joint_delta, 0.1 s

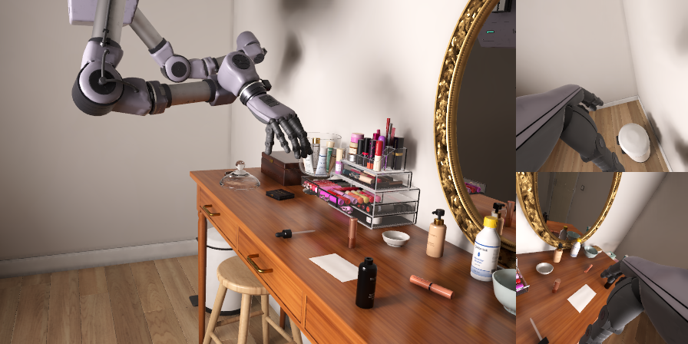R joints -21 26 119 -19 -80 84, 362 -469 239, 19 -7 -98, 39 -91 15, 96, tips 15 -12 123, 26 105 124, 5 106 125, -16 106 122, -40 102 103. L joints 34 5 73 -33 -104 100, 568 422 305, 20 3 -98, 30 -95 3, 96, tips 15 12 123, 26 -105 124, 5 -106 125, -16 -106 122, -40 -102 103. Torso joints 765. Base. Camera -98 -1437 447, 36 90 -24, 93 -37 4

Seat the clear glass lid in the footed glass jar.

R499501501501500501500 L499500500499500500500 B490440500
